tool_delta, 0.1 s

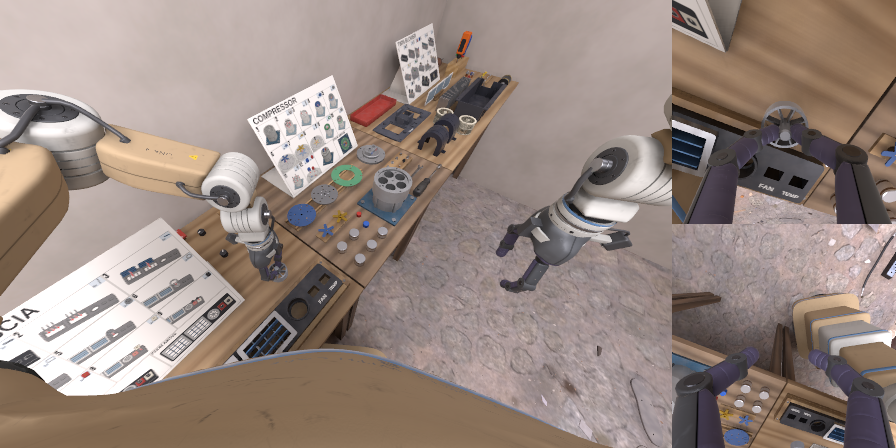R 323 396 183, 0 100 0, -28 0 -96, 50, tips 0 -34 146, 0 33 146. L -161 555 252, 1 100 1, 21 -1 98, 8, tips 0 14 146, 0 -11 146. Base. Camera 646, 0 81 58, 100 0 0

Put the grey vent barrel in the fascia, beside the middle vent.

R500500500500500500501t500500500i500500500 L463465488501501497492t500489495i500516493 B500500500
